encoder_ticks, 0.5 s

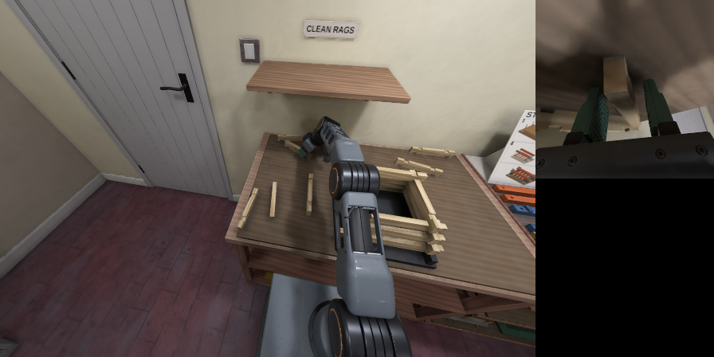R joints -7 60 45 23 59 -59, 725 140 837, 24 37 -90, -83 55 0, 41. Torso joints 372. Base. Camera 17 182 1398, 66 13 -74, 20 -98 0
1974,2732,2565,2313,2720,1374,41,372,0,0,2048

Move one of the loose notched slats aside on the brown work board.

1972,2734,2566,2314,2716,1375,1,372,0,0,2048
